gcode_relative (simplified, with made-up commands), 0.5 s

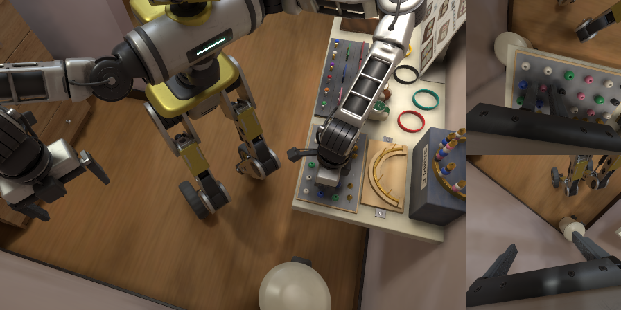R 252 -392 272, 0 0 -100, 0 100 0, 110. L 436 89 23, 0 0 -100, -62 78 0, 22. Base. Camera 627 -238 812, -43 20 -88, 56 82 -9

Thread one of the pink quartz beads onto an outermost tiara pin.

T2 G91 G1 X7.4 Y5.4 Z11.1 A0.0 B0.0 C0.0 S11.1
